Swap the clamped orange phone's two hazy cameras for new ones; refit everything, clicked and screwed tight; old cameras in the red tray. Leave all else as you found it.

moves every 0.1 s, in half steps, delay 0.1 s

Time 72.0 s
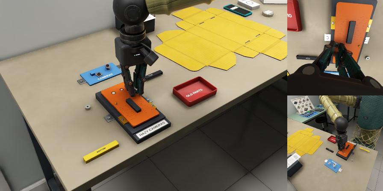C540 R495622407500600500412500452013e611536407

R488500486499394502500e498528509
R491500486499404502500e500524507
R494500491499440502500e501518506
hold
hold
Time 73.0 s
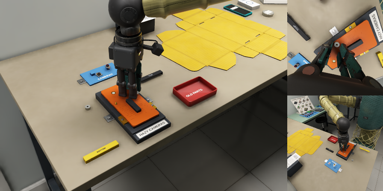C540 R492622405500600500467500406023e611541409

R510498510500602500500e508476493
R511500508500604500500e506472492
R514500505502604501500e507470490
R515498504502604501500e508466489
R516498499500604500500e507466488
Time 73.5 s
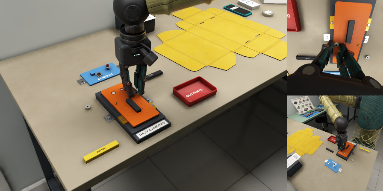C540 R495622407500600500407500462021e612535407

R514498498500606500500e504464485
R514500495500606500500e501462483
R513500492500604500500e499460482
R511498488500604500500e496458479
R508498489500604500500e490458477
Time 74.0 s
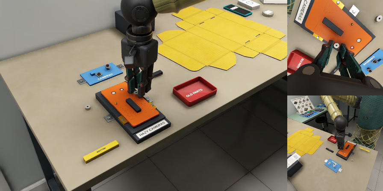C540 R499622407499600500418499557021e613525402

R505500486500604500500e487458475
R504498485500604500500e483454469
R502498484500604500500e478454466
R498498483500604500500e472454464
R494500485500604500500e467454460
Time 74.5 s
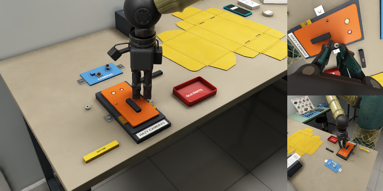C540 R501622403499600500514500599021e609512395

R494500488500596500500e466458459
R496498492500560500500e479476474
R498498499500522500500
hold
hold
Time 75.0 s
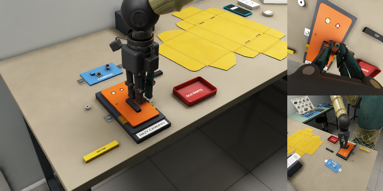C540 R499621400500600500572500569021e603504387

R500500497500498500487
hold
R500500500
hold
R500500500500498500500
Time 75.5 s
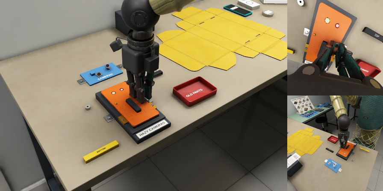C540 R500622400500600500572500569014e603504387

R502500501500482500500
R502500504500462500504
R504498508500434500500e523530530
R504498511500408500500e530544540
R502500514500398500500e530548540
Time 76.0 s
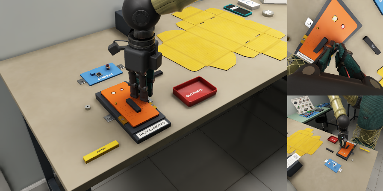C540 R500622401500600500540500591014e606507391

R499500514500396500500e525548537
R496500515500394500500e520548533
R493500512498396499500e515548529
R489500512499396502500e509546527
R487500510499396502500e507542523
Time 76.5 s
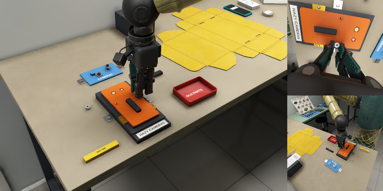C540 R500621405501600500454500589014e612520400

R485500506499396502500e504542521
R484500505499396502500e501542518
R483500502499394502500e498538516
R483500499499394502500e496538515
R482500497499396502500e495536514
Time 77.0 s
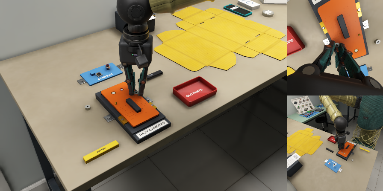C540 R497622407500600500400500499014e613531405

R483498492499396502500e496534512
R484498491499396502500e497532510
R487498488499396502500e496530509
R488498486499396502500e498528509
R491498486499404502500e500524507
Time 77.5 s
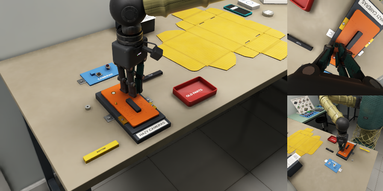C540 R493622405501600500447501415014e611540408

R494498491499440502500e501516506
Re500508503
hold
hold
R499498502500518500510
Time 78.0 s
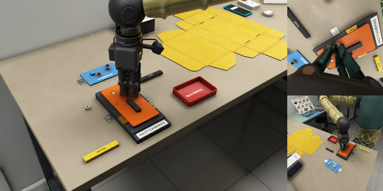C540 R493622404500600500480500402014e611544409

R499498504500540500507
R502500507500568500500e501484496
R507502510500592500500
R510500510502602501500e508474493
R511498508502604501500e508476493
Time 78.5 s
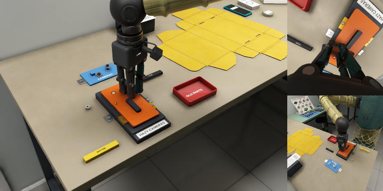C540 R493621406500600500430500429021e611540408

R512500507500604500500e507472490
R515500504500606500500e508468489
R516498499500604500500e507466488
R514496498500604500500e505464486
R514500495500604500500e502462484
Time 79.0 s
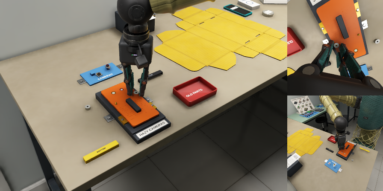C540 R497621407500600500402500521021e613532406

R513500492500604500500e501460483
R511498488500606500500e497458480
R510498487501606498500e493458477
R505500486501604498500e488456473
R504500485500604500500e485454471
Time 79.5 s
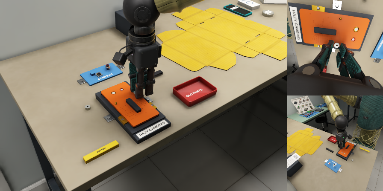C540 R500622405500600500465500594021e612521400

R501498486500604500500e480454467
R498498486500604500500e474454465
R494500485500604500500e469454461
R492500487500598500500e467458460
R496498492501560498500e479476474
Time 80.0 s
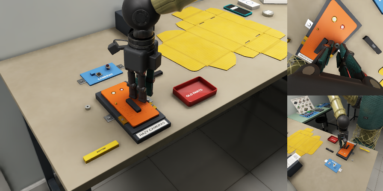C540 R500622401500600500559500581021e606508391

hold
R500500500500502500500
hold
R498500499500500500488
hold
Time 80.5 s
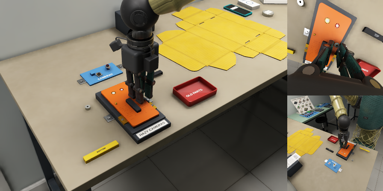C540 R499621400500600500572500569021e603505388

hold
hold
R500500500500496500500
R502500501500482500495
R503500502500462500500
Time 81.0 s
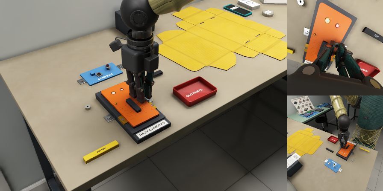C540 R500621400500600500570500571014e603505388

R504500508500434500500e524532531
R504500511499408502500e533544540
R502500514499396502500e530548540
R499500514500394500500e525548537
R496500515500396500500e519548532
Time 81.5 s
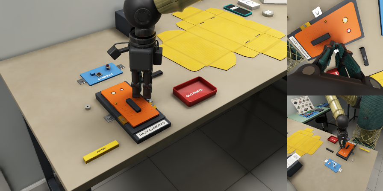C540 R501621403500600500502500600014e610513396

R493500512500396500500e514548528
R490500513500396500500e511546526
R487500510499396502500e507544523
R487500508499394502500e501542521
R484500505500394500500e501540518
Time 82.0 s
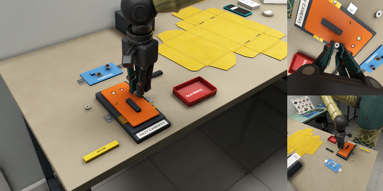C540 R499621407500600500417500556014e613526403

R483500502500396500500e498538516
R483500499499396502500e498536513
R482500497499396502500e496534512
R483500492499396502500e494532511
R484500491499396502500e494532511
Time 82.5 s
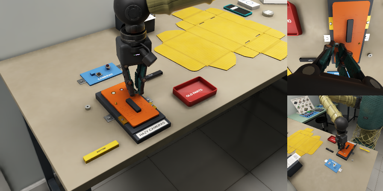C540 R495621407500600500408501461014e612536407

R486500489497396500500e496532509
R488500486497396500500e497528508
R491498486499402502500e500524507
R494498491499438502500e501516506
hold
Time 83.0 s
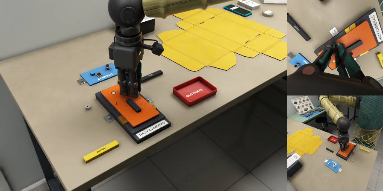C540 R493621404501600500477501403014e611543409

hold
hold
R497498500499518502510
R499498504499540502507
R501500508502568501500e502488497
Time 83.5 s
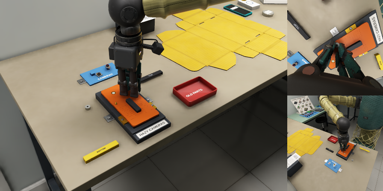C540 R493621404500600499472499404019e611543409

R507500510502592501500
R512500511500602500500e506472492
R511498508500604500500e506474492
R514500505500604500500e506474492
R515498504500606500500e507468490
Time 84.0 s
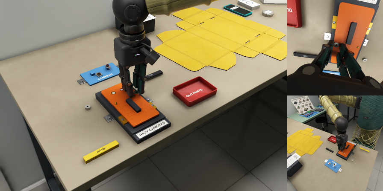C540 R494621407500600500412500453021e612537408

R514498501500606500500e504466488
R514500498500604500500e505464486
R515500494501604498500e504464485
R513498492500604500500e501462483
R511498488500604500500e497460480
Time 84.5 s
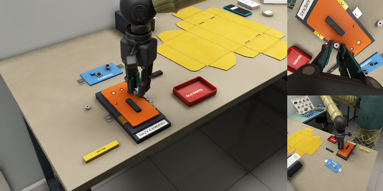C540 R499621406500600500418500557021e613528404

R508498489500604500500e493458477
R505498486501604498500e488454473
R505500484501604498500e483456472
R502500484500606500500e480454470
R498498486500606500500e475454466
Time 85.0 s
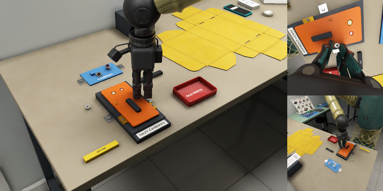C540 R501621403500600500504500600021e611516398

R494498485500604500500e469456461
R492500487500596500500e469460461
R495498494500560500500e479474474
R497498498e492490491
R500502500500502500500e499500502
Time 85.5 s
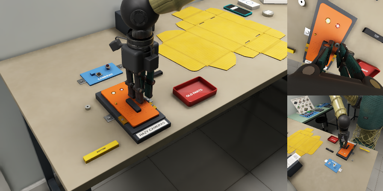C540 R499621400500600500572500569021e604505388

Re502502501
hold
hold
R500498500500500500488
hold
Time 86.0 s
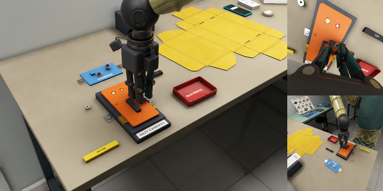C540 R499621400500600500572500569021e604505388

hold
hold
R500500500500498500500
R502500501500482500495
R503500502500462500500
R505500506500434500500e523532530
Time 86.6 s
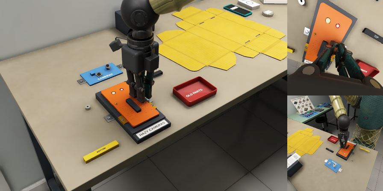C540 R500621400500600500568500573013e605506389

R504500511500408500500e530546540
R502500514500396500500e528548539
R499500514500396500500e523548535
R496500515500396500500e519546532
R493500512500394500500e514546528
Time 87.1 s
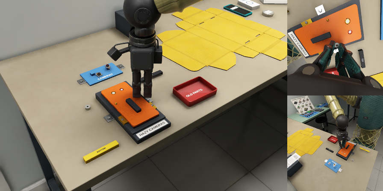C540 R501621403500600500502500600013e611517398

R490500513500396500500e509544524
R487500510500396500500e504542521
R487500508499396502500e501540518
R484500505499396502500e499540517
R483500502499396502500e498540516
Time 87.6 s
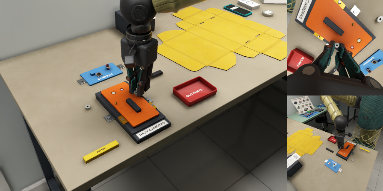C540 R499621407500600500412500547013e613528404

R483500499499396502500e498536513
R482500497499396502500e494532511
R482500494499396502500e494532511
R484500491499396502500e496530509
R486498489499396502500e497528508
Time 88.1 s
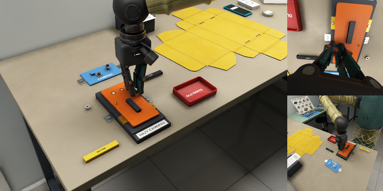C540 R495621407501600500413501452013e612538408

R488498486499396502500e498528509
R491498486499402502500e500522507
R494498491499440502500e499514504
R495500496499480502500
hold
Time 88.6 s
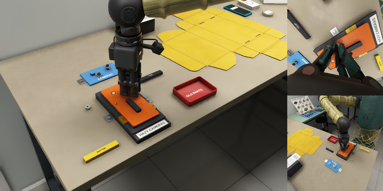C540 R493621404500600500477500403013e611544409

hold
R497500500500518500510
R499500504500540500508
R501498508502568501500e502486497
R507498510502594501500
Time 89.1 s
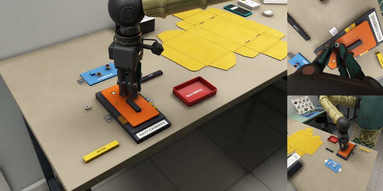C540 R493621404500600500472500404019e611543409

R512500511500604500500e508476493
R511498508500604500500e508476493
R512500507502604501500e509472492
R515498504502604501500e510468490
R516500499500604500500e508468489
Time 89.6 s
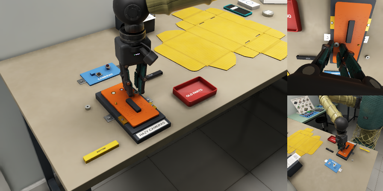C540 R495621407500600500407500462021e612536407

R514498498500604500500e505464486
R512498494500604500500e499462484
R512498491500604500500e501460483
R513500490500604500500e499462482
R510500487500604500500e496460479
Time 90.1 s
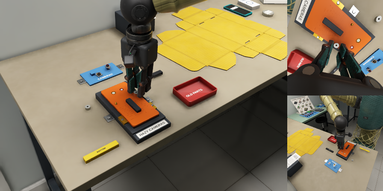C540 R499621406500600500424500565021e614526403

R505498486500606500500e488456476
R504498485501606498500e483456472
R501500483501604498500e479456469
R498500486500604500500e475454466
R495498486500604500500e472454464
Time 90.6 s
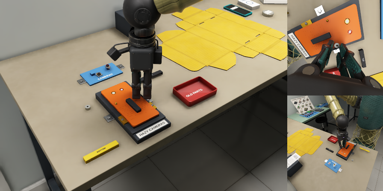C540 R501621402500600500514500599021e610515396

R492498487500598500500e471458463
R494500491500560500500
R498500499500520500500
R502500501
hold
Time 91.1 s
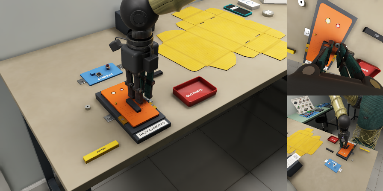C540 R499621400500600500572500569021e604506389

hold
hold
R500500500500500500487
hold
hold
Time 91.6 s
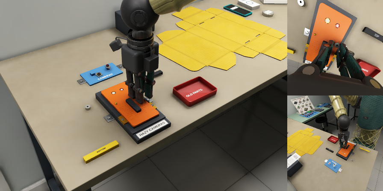C540 R499621400500600500572500569021e604506389

hold
R500498500500490500500
R502498501500474500500
R504498505500448500504e519524522
R506498509500418500500
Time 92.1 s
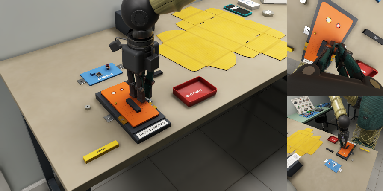C540 R500621400500600500566500575014e605507390

R503498512500400500500e529546537
R500498513500396500500e527550538
R498498513499396502500e522548534
R495498514499396502500e515546529
R493498512500396500500e511544526
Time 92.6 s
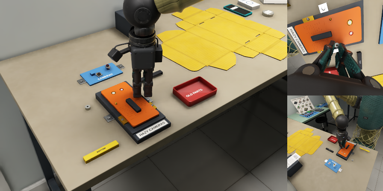C540 R501621404500600500482500598013e612519399

R489498512500396500500e506542522
R487500510500396500500e503540520
R485500506499396502500e502538517
R484500505499396502500e499536514
R483498502500396503500e498536513
